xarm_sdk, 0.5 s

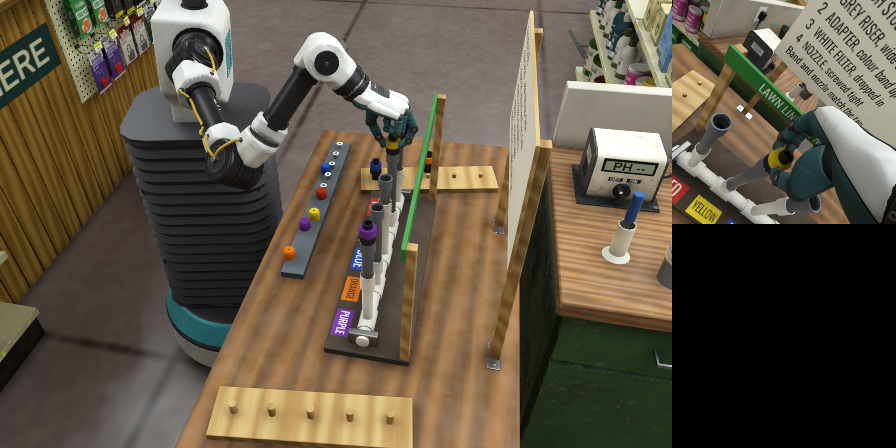R 495 -494 269, 12 -2 -99, 99 -6 12, 19, tips 15 29 123, 24 62 125, 7 63 125, -10 43 56, -22 42 51. Base. Camera 404 -1481 906, -2 76 -65, 100 0 -3
arm.set_servo_cartesian([494.8, -493.6, 268.5, 173.3, 0.8, 86.5])
arm.set_gripper_position(168)
arm.move_thumb(14.5, 28.9, 123.0)
arm.move_index(24.4, 62.5, 125.4)
arm.move_middle(6.8, 63.4, 124.7)
arm.move_ring(-10.1, 42.8, 56.0)
arm.move_little(-21.6, 42.0, 51.3)
base.move(0.0, 0.0, 0.0)

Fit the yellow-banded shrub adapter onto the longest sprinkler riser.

arm.set_servo_cartesian([497.5, -494.2, 269.1, 174.5, 0.6, 86.7])
arm.set_gripper_position(40)
arm.move_thumb(18.5, 58.2, 111.6)
arm.move_index(21.3, 44.9, 119.2)
arm.move_middle(6.0, 47.3, 118.2)
arm.move_ring(-10.6, 42.2, 56.5)
arm.move_little(-21.5, 41.5, 50.8)
base.move(-0.1, -0.1, 0.0)
